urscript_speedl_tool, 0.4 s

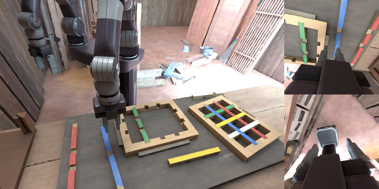R -475 357 697, 0 100 0, -89 0 46, 94. L -90 403 359, 0 100 -1, -95 0 -31, 28. Base. Camera 520, 2 58 81, 100 -4 0

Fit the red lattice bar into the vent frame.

speedl(in_tool([0.000, 0.000, 0.000, 0.00, 0.00, 0.00]), a=5) # right
rq_move(0) # right
speedl(in_tool([0.016, 0.235, 0.000, 0.00, 0.00, 0.00]), a=5) # left
rq_move(178) # left
set_base([0.000, 0.000, 0.000])
